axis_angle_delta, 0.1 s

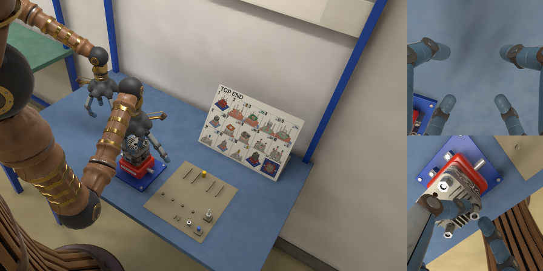R 460 43 189, 0 0 -100, -92 -38 0, 21, tips 0 -21 179, 146 0 158, 0 20 179, -143 0 160. L 499 396 115, 0 0 -100, -1 100 0, 101, tips 0 60 179, 61 0 179, 0 -60 179, -60 0 179. Base. Camera 73 -745 1108, 49 52 -69, 78 -62 9

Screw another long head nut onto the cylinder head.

right position: -0.1 0.1 -0.2; rotation: 0.04 -0.09 -1.00 0.2; gripper: 2.1; thumb: 0.0 0.1 0.0; index: 0.0 0.0 0.0; middle: 0.1 0.0 0.0; ring: -0.3 0.0 -0.3
left position: 0.0 0.0 0.0; gripper: 10.1; thumb: 0.0 0.0 0.0; index: 0.1 0.0 0.0; middle: 0.0 0.0 0.0; ring: 0.0 0.0 0.0
base: 0.0 0.0 0.0
